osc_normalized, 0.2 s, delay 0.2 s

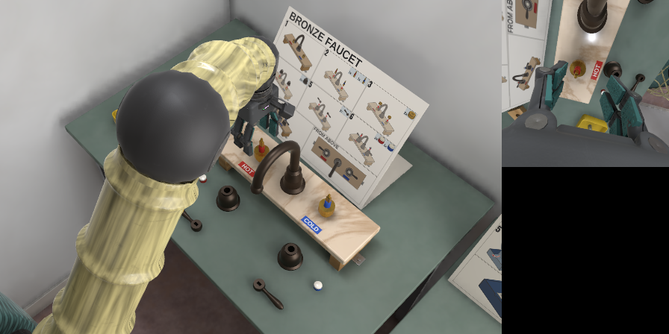R 692 -347 180, 1 0 -100, -87 50 -1, 65. Camera -13 -563 1129, 54 18 -82, 29 -96 -1

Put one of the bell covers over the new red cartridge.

[-0.102, 0.065, -0.016, -0.015, -0.008, 0.529, -0.16]
